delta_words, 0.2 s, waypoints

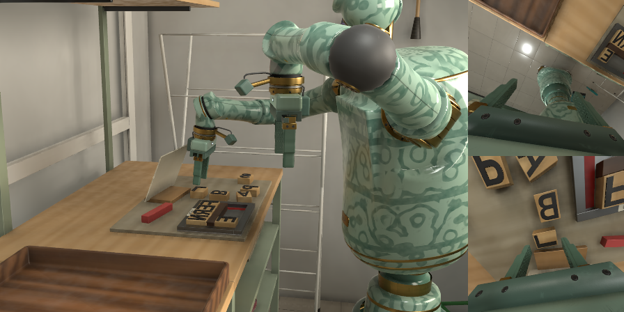R -97 427 1574, -12 99 4, -22 1 -98, 60. L 99 241 1067, 0 100 0, -5 0 100, 110. Camera 494, 0 22 97, 100 0 0

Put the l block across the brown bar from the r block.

R left 1 down 8 away 1 tipaway 0
